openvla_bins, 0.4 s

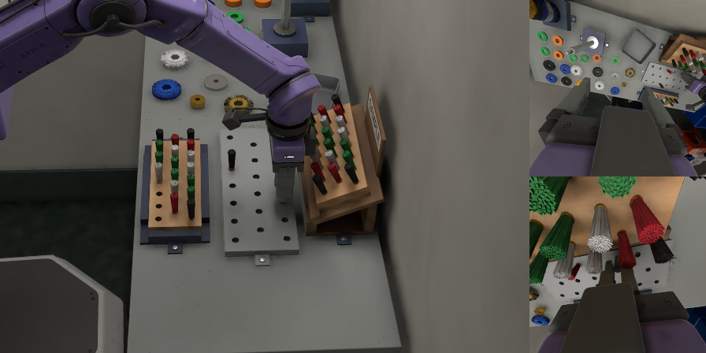R 32 15 1470, -3 73 69, 6 69 -72, 16. L 37 -437 1531, -3 72 69, 12 69 -71, 94. Base. Camera 1082, 3 -72 -69

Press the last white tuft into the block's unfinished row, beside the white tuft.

128 123 123 128 128 128 1 128 128 128 128 128 128 255 128 128 128
